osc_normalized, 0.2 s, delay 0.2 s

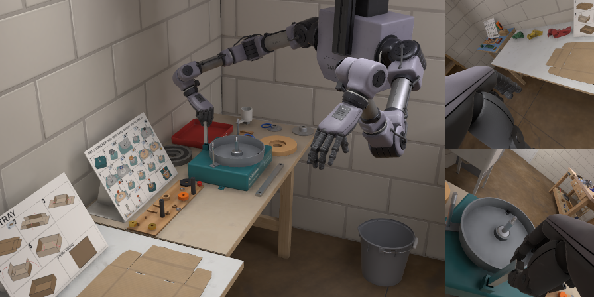R 291 -567 202, 0 1 -100, -28 96 1, 2, tips 15 33 124, 21 56 125, 5 45 63, -12 43 56, -28 40 51. L 593 425 527, 0 0 -100, -100 0 0, 96, tips 15 12 123, 26 -105 124, 5 -106 125, -16 -106 122, -40 -102 103. Base. Camera 1626 1371 1202, -53 -73 -43, -80 60 -1

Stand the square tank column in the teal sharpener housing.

[0.003, 0.000, -0.045, -0.002, -0.002, -0.008, 1.00, 0.000, 0.000, 0.000, 0.000, 0.000, 0.000, 0.000, 0.000, 0.000, 0.000, 0.000, 0.000, 0.000, 0.000, 0.000, 0.000, 0.000, 0.000, 0.000, 0.000, 0.000, -1.00, 0.000, 0.000, 0.000, 0.000, 0.000, 0.000, 0.000, 0.000, 0.000, 0.000, 0.000, 0.000, 0.000, 0.000, 0.000, 0.000, 0.000, 0.000]
